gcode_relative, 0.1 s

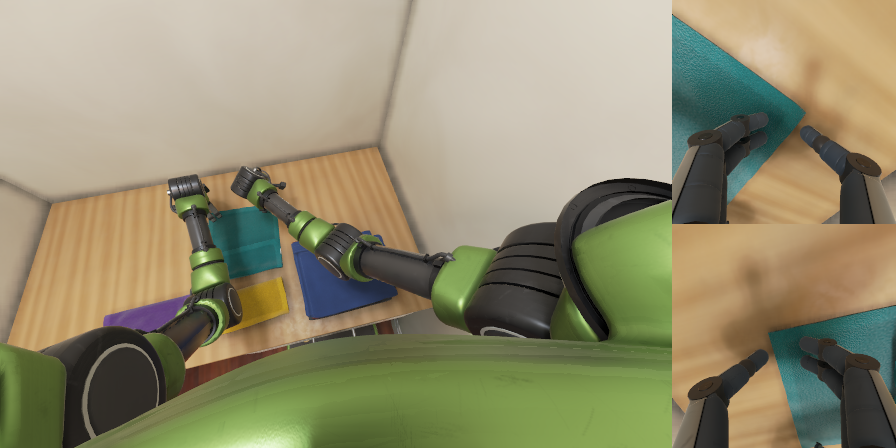R 612 134 860, 0 0 -100, -99 15 0, 34, tips 0 -26 146, 12 25 146, -12 25 146. L 617 345 859, -1 -1 -100, 87 49 -1, 35, tips 0 27 145, 12 -26 146, -12 -26 146. Base. Head -12 64. Camera 95 -11 1652, 43 -9 -90, -21 -98 0

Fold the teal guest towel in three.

T1 G91 G1 X0.4 Y-0.1 Z-5.2 A0.0 B0.0 C0.0 S33.9
T2 G91 G1 X1.3 Y-0.3 Z-5.1 A0.0 B0.0 C-0.3 S34.6
